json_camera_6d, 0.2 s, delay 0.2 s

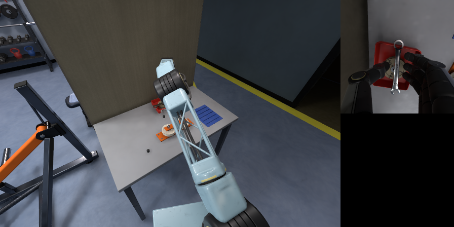R -19 -135 1172, 0 73 69, 64 53 -56, 35, tips 0 -32 175, 30 26 178, 0 26 178, -30 27 178. Camera 788, 0 -73 -69
{"arm": {"position": [-0.019, -0.135, 1.172], "rotation": [0.772, -0.439, 0.460, 0.636, 0.528, -0.564], "gripper": 0.035, "thumb": [0.000, -0.032, 0.175], "index": [0.030, 0.026, 0.178], "middle": [0.000, 0.026, 0.178], "ring": [-0.030, 0.027, 0.178]}}

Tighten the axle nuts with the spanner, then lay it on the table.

{"arm": {"position": [-0.024, -0.115, 1.184], "rotation": [0.771, -0.440, 0.460, 0.636, 0.527, -0.563], "gripper": 0.034, "thumb": [0.000, -0.030, 0.175], "index": [0.030, 0.028, 0.178], "middle": [0.000, 0.027, 0.178], "ring": [-0.030, 0.027, 0.179]}}
